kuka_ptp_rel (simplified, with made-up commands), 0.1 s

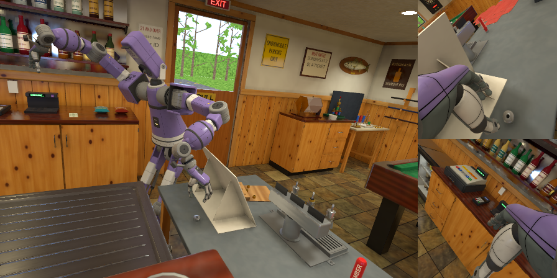R joints -17 147 36 61 90 -104 99, 523 -452 546, 4 -13 -99, -12 -99 13, 96, tips 15 -12 123, 21 106 124, 4 106 125, -12 107 122. L joints 114 83 -124 94 57 -82 131, 343 581 116, 0 -1 -100, 33 -95 1, 48, tips 15 -15 125, 24 -78 126, 6 -78 126, -10 -40 66. Torso joints 478. Base. Camera 1103 1067 670, -81 -50 -30, -55 83 12

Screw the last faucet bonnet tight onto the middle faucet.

R: PTP_REL {A1 0.04, A2 -0.04, A3 -0.01, A4 0.08, A5 -0.01, A6 -0.01, A7 0.03}
L: PTP_REL {A1 -2.91, A2 -3.22, A3 0.30, A4 -5.30, A5 4.64, A6 0.81, A7 3.17}
L: GRIP(48.2)
